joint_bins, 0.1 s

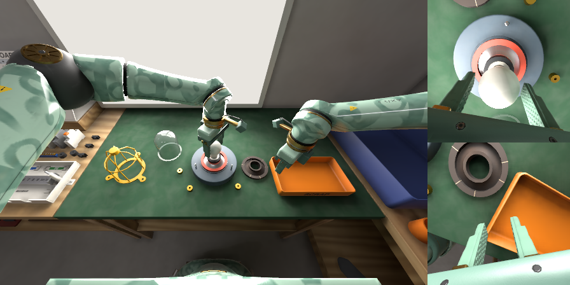R joints 120 49 -128 120 -111 76 5, 425 -239 101, 1 -1 -100, 65 -76 2, 35. L joints 110 6 -113 84 -100 83 -78, 495 -2 119, 0 1 -100, -81 59 1, 68. Torso joints 293. Base. Head 0 49. Camera 163 0 525, 66 0 -75, 0 -100 0

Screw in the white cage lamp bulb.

128 128 128 128 128 128 128 81 127 128 130 127 126 130 168 158 128 128 128 128 128 128
